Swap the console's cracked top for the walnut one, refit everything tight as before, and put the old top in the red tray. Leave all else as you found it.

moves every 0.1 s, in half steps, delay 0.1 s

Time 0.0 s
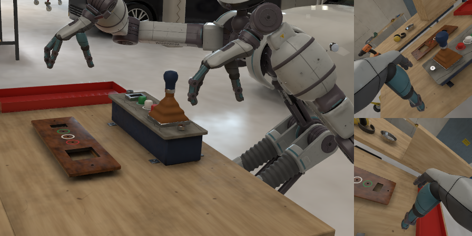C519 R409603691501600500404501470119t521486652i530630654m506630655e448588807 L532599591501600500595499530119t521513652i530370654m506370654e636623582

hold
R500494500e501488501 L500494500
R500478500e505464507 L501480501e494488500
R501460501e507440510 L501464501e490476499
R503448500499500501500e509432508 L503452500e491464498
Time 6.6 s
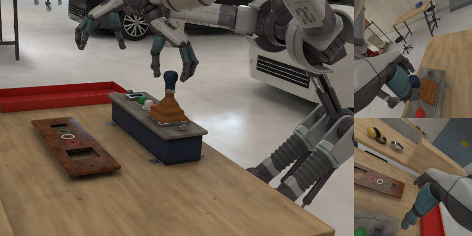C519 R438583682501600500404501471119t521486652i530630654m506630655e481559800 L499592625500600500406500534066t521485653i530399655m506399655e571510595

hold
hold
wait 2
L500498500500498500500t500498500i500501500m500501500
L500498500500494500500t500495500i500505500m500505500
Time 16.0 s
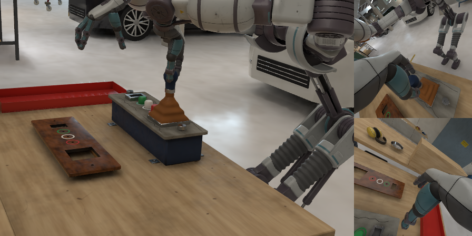C519 R438583682501600500404501471119t521486652i530630654m506630655e481559800 L500592625499600501464500407053t521478653i530405655m505405655e593533573

L497500500497610497500
L497500500497608497500
L497498500497608497500
L497500500497610497500e444468543
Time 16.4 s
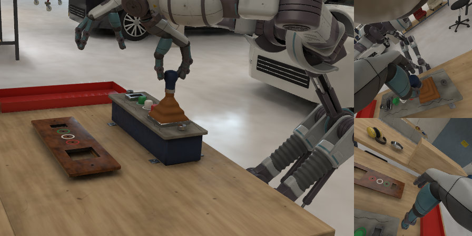C519 R438583682501600500404501471119t521486652i530630654m506630655e481559800 L500592625499600501407500462053t521478653i530405655m505405655e576531581

L497498500496592499500e466444542
L499496501496550499500
hold
L501502499
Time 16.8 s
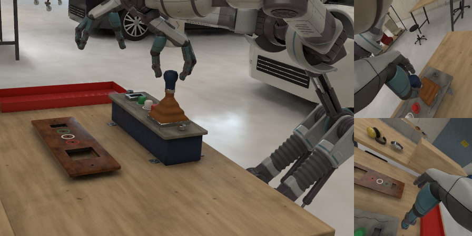C519 R438583683501600500404501471119t521486652i530630654m506630655e481559800 L499591625500600501400500504053t521478653i530405655m505405655e572524586

hold
hold
hold
L500498503
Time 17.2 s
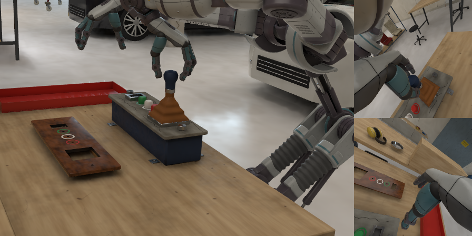C519 R438583682501600500404501471119t521486652i530630654m506630655e481559800 L499592625500600500400500504053t521478653i530405655m505405655e571524587

hold
hold
L500500500500498500500t500499500i499502500m501501500
L500500500500494500500t500496500i499506500m501505500
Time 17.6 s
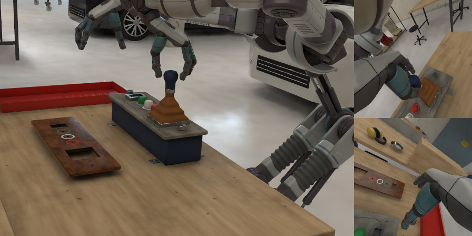C519 R438583682501600500404501471119t521486652i530630654m506630655e481559800 L499591625500600500400500503052t521478653i530406655m506405655e571524587

Lt500495500i500506500m500505500
Li500506500m500505500
L500500500500498500500t500496500i500506500m500505500
Li500503500m500505500
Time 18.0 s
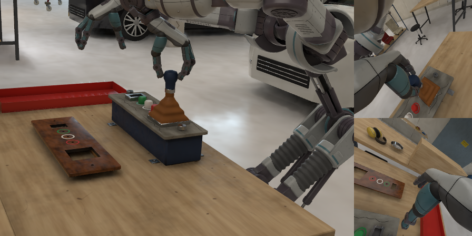C519 R438583682501600500404501471119t521486652i530630654m506630655e481559800 L499591625500600500400500501042t521474653i530412655m506411655e571524587

Lt500501500i500501499m500505500
L500500500500492500500m500505500
L500500500500454500500t501491499i500508499m500502499
L500500500500414500500t502483497i500513498m500504498
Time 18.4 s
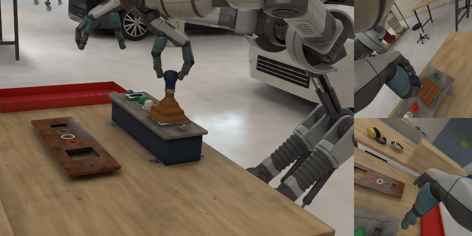C519 R438583682501600500404501471119t521486652i530630654m506630655e481559800 L500591625500600500400500494040t521475653i530413655m506416655e572524587

L501500499501394501500t502476495i499518496m500507497
L503500500501390501500t502477494i499518495
L503500500503392500500t503476494i499519495m500508497
L501500501504392501500
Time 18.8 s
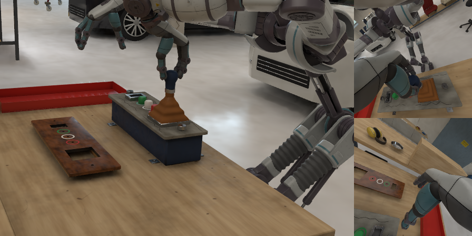C519 R438583682501600500404501471119t521486652i530630654m506630655e481559800 L500591626501600499441500419036t520472653i530415655m505416654e585525579

L501500501503390503500
L503500500503390503500
L503500500503394503500
L503500503502396504500
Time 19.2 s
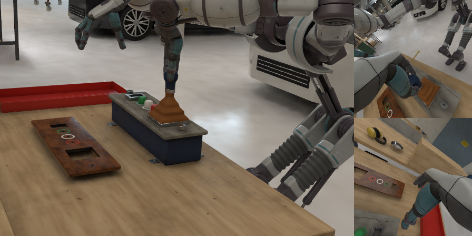C519 R438583682501600500404501471119t521486652i530630654m506630655e481559800 L500591626501600499518499402036t520472653i530415655m505416654e606526572

L503500503502404504500
L501500501503414503500
L501500501501422501500e560462509
L501500501500428503500
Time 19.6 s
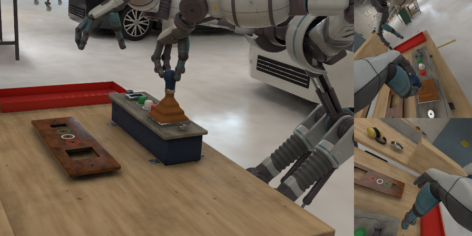C519 R438583682501600500404501471119t521486652i530630654m506630655e481559800 L500591626501600500575499434036t519472653i530415655m505416654e622521571

L501498501500434503500
L501498501499436501500
L501500501499438501500
L501498501499442501500
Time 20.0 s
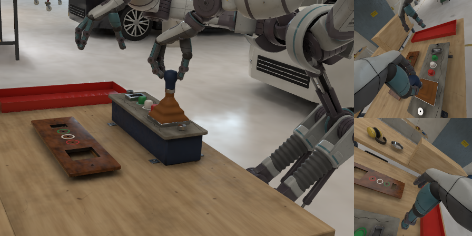C519 R438583682501600500404501471119t521486652i530630654m506630655e481559800 L499591626501600501597499476036t520472653i530415655m505416654e626504580

L501498501499444501500
L501500501499442501500e479414570
L501500501499438501500t505477495m501508498e475460536
L501500501497436500500e470498505
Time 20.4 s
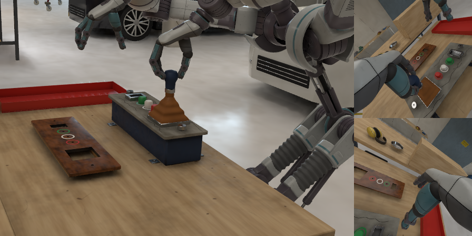C519 R438583682501600500404501471119t521486652i530630654m506630655e481559800 L499591627500600501598500520036t519471653i530414655m505416654e623488592

L500500503497434500500e460514493
L500500503500422500500e440524488
L497500503500404500500e412532489
L497500503499394499500e391540494
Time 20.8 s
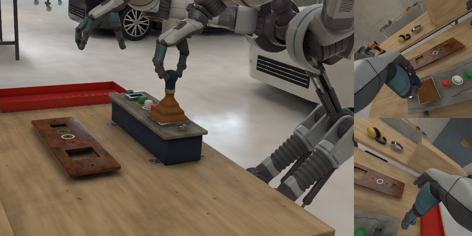C519 R439583682501600500404501471119t521486652i530630654m506630655e481559800 L499591626500600501569499572036t521472653i530414655m505416655e610493589

L497500503499392499500e383538506
L497500500499392499500e387516529
L497500500499392499500
L499500501499392499500e406488558
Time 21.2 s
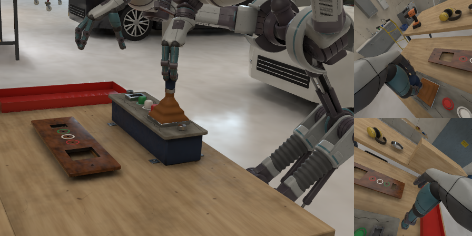C519 R438583682501600500404501471119t521486652i530630654m506630655e481559800 L499591626499600501506499600036t521472653i530415655m505417655e593498591

L499500501499392499500
L497500500500424497500
L496500502500468497500
hold
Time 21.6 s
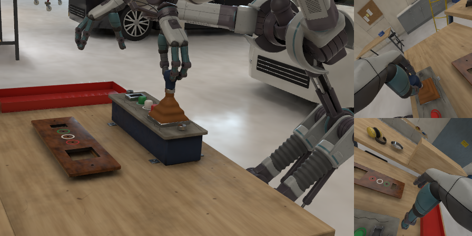C519 R438583682501600500404501471119t521486652i530630654m506630655e481559800 L499591626500600500444499583036t520472653i530415655m505416655e578496601

hold
L497500503499502499500t504478495i499517495m501506498
L497500503499506499500t502490498i500508498m500503499
Lt499500500i500501500m499500500
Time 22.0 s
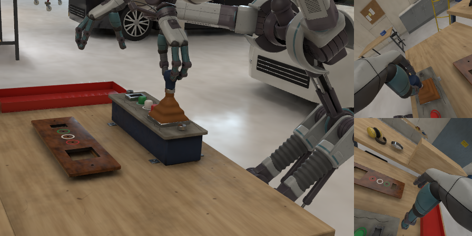C519 R439583682501600500404501471119t521486652i530630654m506630655e481559800 L499591626500600500445500583036t521472653i530414655m505416655e577496601

L497500500t499501500i500500499m500499500
L497500500500502500500t500501500i499500500
L499500501500510500500t500501500i499500500m501499500
L499500501500546500500t500502500i500499500m500499500
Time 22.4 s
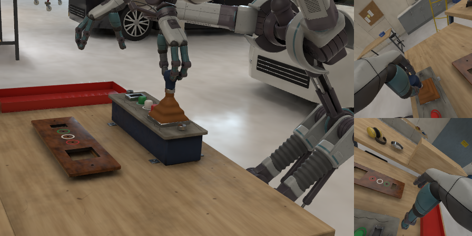C519 R438583682501600500404501471119t521486652i530630654m506630655e481559800 L499591626500600500449500586040t520473653i529412655m505414655e578496601

L499500501500586500500t500505500i501495500m500494500e556508460
L500498503500606500500t501506500i501492499m501491499
L503500503501608501500t501504500i500495500m501492499
L503500503501608501500t501501500m500497500
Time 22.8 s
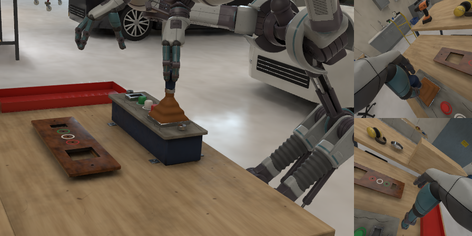C519 R438583682501600500404501471119t521486652i530630654m506630655e481559800 L498591626501600500518500598054t521479653i530405655m506405654e592499591

L504502501501608501500m500501500e604566422
L504502501501604501500
L503500500501598501500e602572436
L503500500501590501500
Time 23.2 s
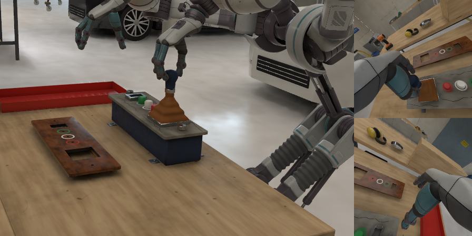C519 R439583682501600500404501471119t521486652i530630654m506630655e481559800 L499591627501600499582499557053t521479653i530405655m506405655e613512577

L503500500503582503500
L501500499503578503500
L501500499503574500500
L501500499503568500500
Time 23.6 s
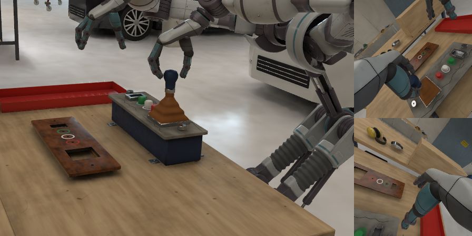C519 R439583682501600500404501471119t521486652i530630654m506630655e481559800 L500591627501600499600499500053t521479653i530405655m506406655e625524570

L499500499503566500500
L500502497503568500500
L501502499503568500500
L501500499503566500500
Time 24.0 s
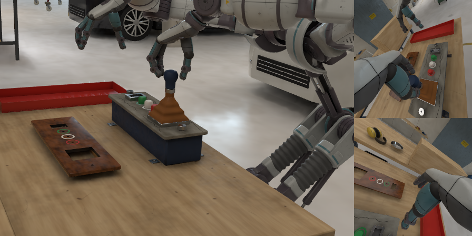C519 R438583682501600500404501471119t521486652i530630654m506630655e481559800 L500591627499600499587500451053t521479653i530405655m506406655e626531567

L499500499503568497500
L499502499503574497500e449518499
L500502500501578499500
L500502497500586497500
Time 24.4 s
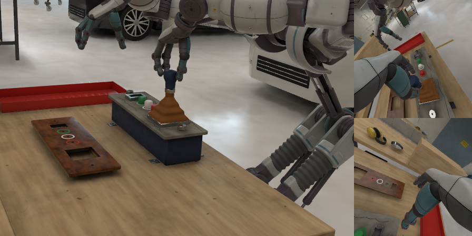C519 R438583682501600500404501471119t521486652i530630654m506630655e481559800 L500591626499600500549500413053t521479653i530405655m506406655e616535567

L499500499500596497500
L499500501501602496500
L497500500498606496500
L497500500498608496500
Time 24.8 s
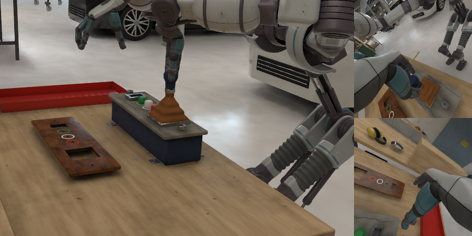C519 R438583682501600500404501471119t521486652i530630654m506630655e481559800 L500591625498600500476500403053t521479653i530405655m506406655e596533572

L497500500498608496500
L497500500497608497500
L497500500496610496500
L499498501496608496500
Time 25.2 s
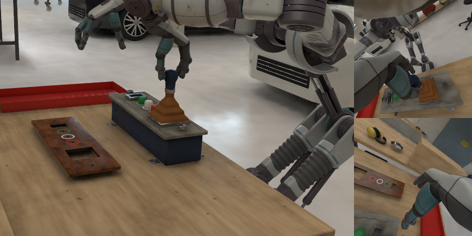C519 R438583682501600500404501471119t521486652i530630654m506630655e481559800 L500591625498600501412499452053t521479653i530405655m506406655e578531581

L497500503497604497500e454454544
L499500501497576497500e473446538
L501496501497534497500
hold
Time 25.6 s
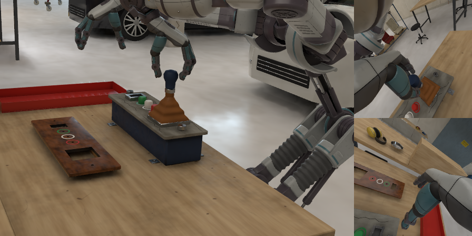C519 R438583683501600500404501471119t521486652i530630654m506630655e481559800 L499591626500600501400500504053t521479653i530405655m506406655e571524587

hold
hold
hold
L500498503497498500500t500498500i500504500m500502500
